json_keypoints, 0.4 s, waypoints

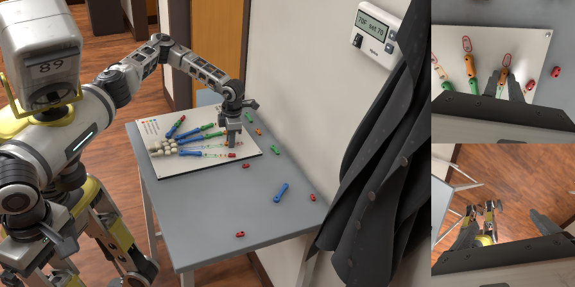R 264 -305 295, 0 0 -100, 0 -100 0, 110. L 320 472 25, 0 0 -100, 52 -85 0, 22. Base. Camera 668 -577 910, -28 73 -63, 93 37 1
{"right": {"points": [264.4, -305.0, 414.6, 264.5, -239.9, 294.7, 264.4, -369.9, 294.6]}, "left": {"points": [320.4, 471.9, 145.4, 331.1, 453.8, 25.4, 309.5, 489.3, 25.3]}, "base": [0.0, 0.0, 0.000]}

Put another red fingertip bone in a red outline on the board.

{"right": {"points": [264.2, -305.0, 414.8, 264.4, -239.9, 294.9, 264.2, -369.9, 294.8]}, "left": {"points": [328.9, 463.6, 175.4, 339.5, 446.3, 55.3, 317.8, 481.8, 55.5]}}
